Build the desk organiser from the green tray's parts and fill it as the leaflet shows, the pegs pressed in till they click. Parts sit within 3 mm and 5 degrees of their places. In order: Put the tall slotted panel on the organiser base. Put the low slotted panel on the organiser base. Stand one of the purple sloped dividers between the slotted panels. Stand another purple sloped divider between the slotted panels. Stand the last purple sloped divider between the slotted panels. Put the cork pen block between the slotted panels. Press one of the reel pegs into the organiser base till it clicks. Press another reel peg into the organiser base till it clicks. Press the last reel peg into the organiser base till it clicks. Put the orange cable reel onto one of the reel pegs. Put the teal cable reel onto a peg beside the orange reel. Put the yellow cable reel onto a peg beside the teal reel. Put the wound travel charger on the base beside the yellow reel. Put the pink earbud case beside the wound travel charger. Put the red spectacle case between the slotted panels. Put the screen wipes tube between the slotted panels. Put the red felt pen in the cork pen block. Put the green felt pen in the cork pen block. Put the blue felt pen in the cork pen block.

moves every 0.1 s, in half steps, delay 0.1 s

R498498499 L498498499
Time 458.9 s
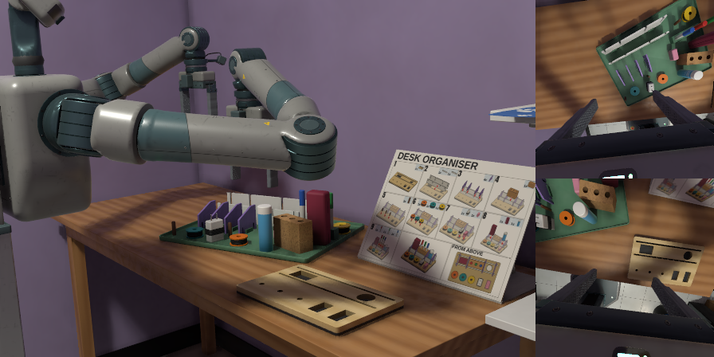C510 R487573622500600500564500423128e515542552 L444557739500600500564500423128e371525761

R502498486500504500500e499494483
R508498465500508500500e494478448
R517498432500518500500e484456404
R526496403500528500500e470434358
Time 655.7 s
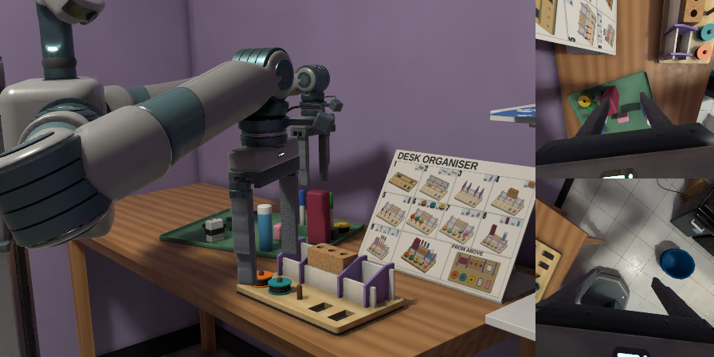C510 R497573473500600500457500410128e443529412 L526586676499600499432499427069e453526718

L562510640502532499500
L559510635503530497500
L554510624503526497500
L546510607503522497500
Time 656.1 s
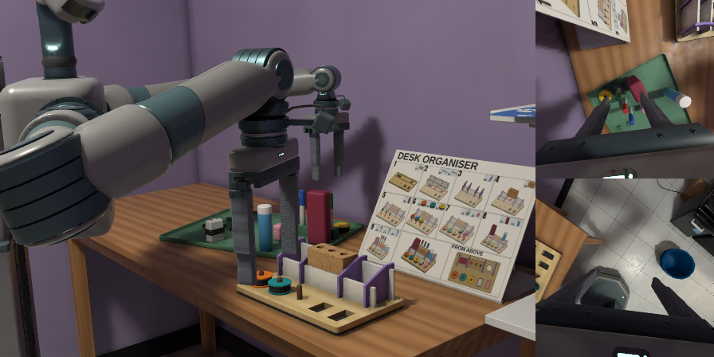C510 R497573473500600500457500410128e443528412 L536587697499600499421499439069e453527717

L538518586502518499500
L529532566502514499500
L523564550
L519596543502508499500
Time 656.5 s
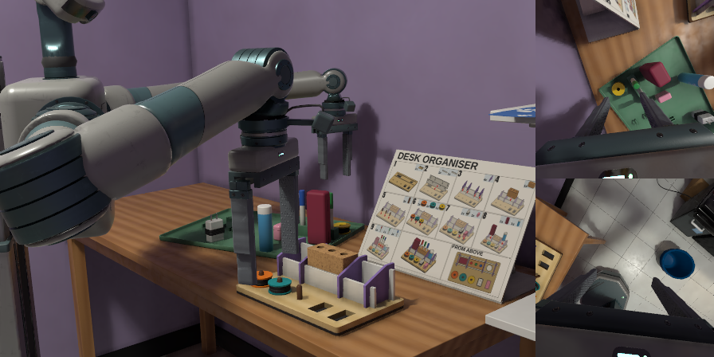C510 R497573473500600500457500410128e443528412 L542591710499600499415499447069e457528714

L515622534e515554484
L510634524501504498500
L504628514
L502610509
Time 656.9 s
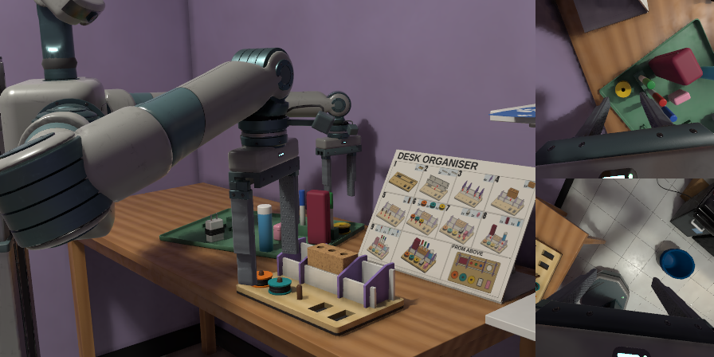C510 R497573473500600500457500410128e443529412 L545609715499600500414499450069e460535712

L498580506
L498552501
L498528499
L498514499
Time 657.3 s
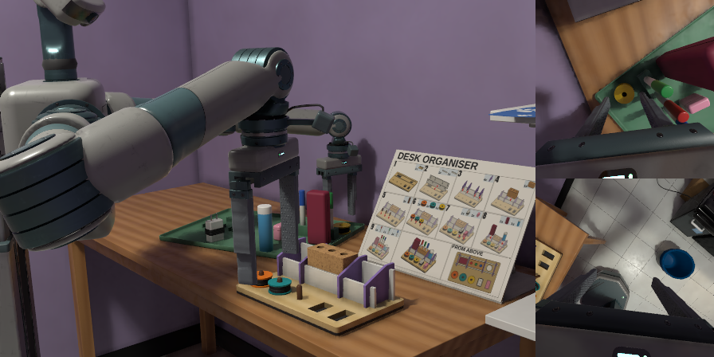C510 R497573473501600500457500410128e443529412 L545621716500600500414500450069e461543710

hold
hold
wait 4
L501510498
L502522494
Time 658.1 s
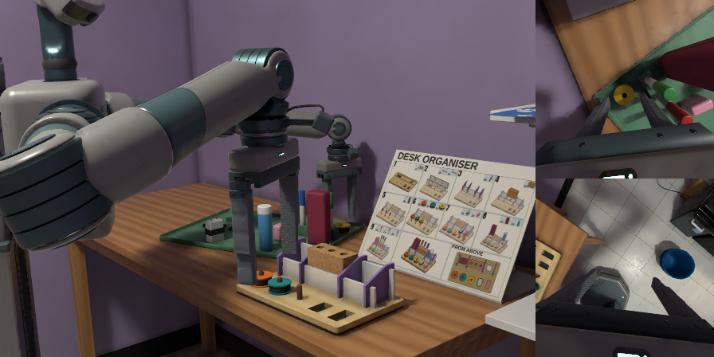C510 R497573473500600500457500410128e443529412 L545622716500600500414500450069e461544710

L502532494
L501534496
L498526499
hold
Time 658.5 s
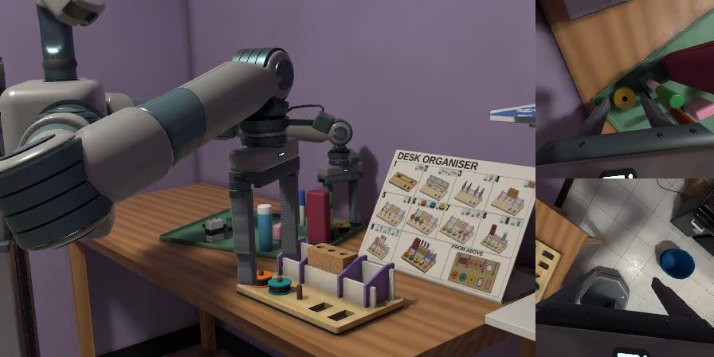C510 R497573473500600500457500410128e443529412 L546626715500600500414500450069e461546709

hold
hold
hold
L498498501500502500470
hold
